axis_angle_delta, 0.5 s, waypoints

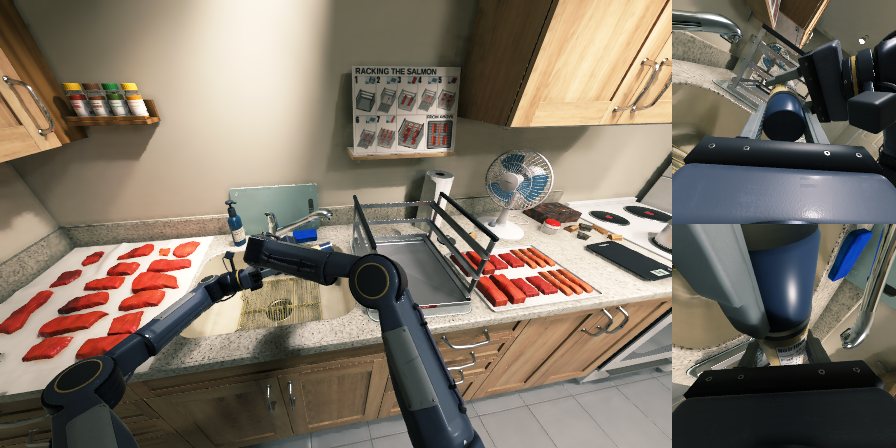R 654 5 306, 57 -51 -65, 82 23 53, 53. L 634 89 299, 16 -97 17, -88 -6 48, 50. Base. Head -8 32. Camera 63 -11 810, 84 -12 -53, -14 -99 0

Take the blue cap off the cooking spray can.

right position: 0.0 0.0 0.0; rotation: 0.31 -0.56 -0.77 0.3; gripper: 4.3
left position: -0.4 2.3 -0.4; rotation: 0.06 -0.31 -0.95 0.6; gripper: 10.2
base: 0.0 0.0 0.0
